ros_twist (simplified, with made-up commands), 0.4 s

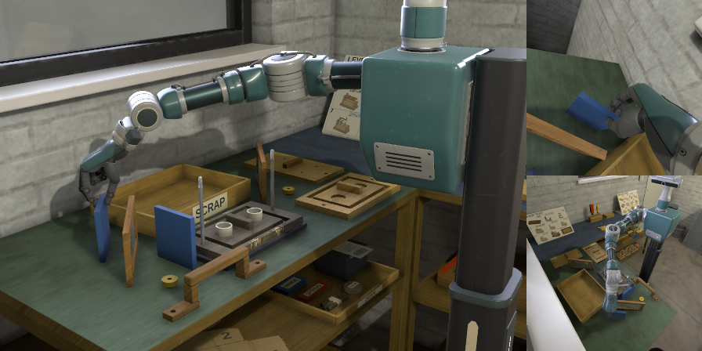R 702 155 965, 2 -1 -100, 78 63 1, 7, tips 15 36 124, 24 58 125, 7 58 125, -11 42 56, -22 42 51. Base. Camera -316 1100 1486, 50 -80 -33, -85 -53 -1

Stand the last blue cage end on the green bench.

twist: {linear: {x: -0.002, y: 0.000, z: 0.001}, angular: {x: 0.00, y: 0.00, z: 0.00}}
gripper: {position: 0.013}
thumb: {thumb_x: -0.003, thumb_y: -0.027, thumb_z: 0.007}
index: {index_x: 0.002, index_y: 0.019, index_z: 0.003}
middle: {middle_x: 0.001, middle_y: 0.019, middle_z: 0.005}
ring: {ring_x: 0.000, ring_y: 0.000, ring_z: 0.000}
little: {little_x: 0.000, little_y: 0.000, little_z: 0.000}
cmd_vel: {linear: {x: 0.000, y: 0.000}, angular: {z: 0.000}}
